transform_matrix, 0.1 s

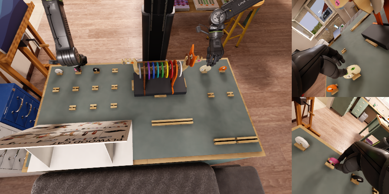R 431 -420 47, 9 -13 -99, -99 -8 -8, 0, tips 13 32 104, 14 47 105, 5 37 62, -8 34 55, -18 33 50. L 398 247 87, 18 2 -98, -98 -9 -19, 16, tips 13 -25 105, 20 -53 106, 5 -53 106, -8 -34 55, -19 -34 49. Base. Camera 931 -64 710, -46 0 -89, -3 100 1
right matrix: 0.064 -0.994 0.094 0.431 -0.989 -0.075 -0.127 -0.420 0.133 -0.085 -0.987 0.047; gripper: 0.000; thumb: 0.013 0.032 0.104; index: 0.014 0.047 0.105; middle: 0.005 0.037 0.062; ring: -0.008 0.034 0.055; little: -0.018 0.033 0.050
left matrix: 0.090 -0.979 0.184 0.398 -0.996 -0.089 0.019 0.247 -0.002 -0.185 -0.983 0.087; gripper: 0.016; thumb: 0.013 -0.025 0.105; index: 0.020 -0.053 0.106; middle: 0.005 -0.053 0.106; ring: -0.008 -0.034 0.055; little: -0.019 -0.034 0.049
base: 0.000 0.000 0.000

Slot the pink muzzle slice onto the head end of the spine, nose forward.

right matrix: -0.040 -0.996 0.079 0.434 -0.990 0.029 -0.136 -0.392 0.133 -0.084 -0.988 0.081; thumb: 0.014 0.039 0.102; index: 0.014 0.043 0.104; middle: 0.005 0.037 0.059; ring: -0.008 0.034 0.052; little: -0.017 0.033 0.049
left matrix: 0.091 -0.979 0.185 0.398 -0.996 -0.089 0.018 0.247 -0.001 -0.185 -0.983 0.087; thumb: 0.013 -0.026 0.105; little: -0.018 -0.034 0.049
